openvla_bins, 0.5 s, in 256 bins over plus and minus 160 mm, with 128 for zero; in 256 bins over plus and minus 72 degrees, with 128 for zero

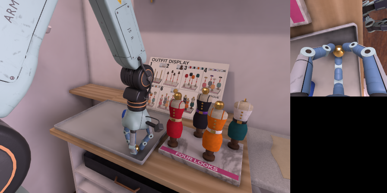R -31 175 558, -3 94 35, -95 8 -31, 20, tips 0 -17 146, 16 8 146, -16 9 146. Base. Camera 385, 3 -93 -36

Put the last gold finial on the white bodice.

133 71 106 128 128 128 9 128 128 128 128 128 128 128 128 128 128 128 128
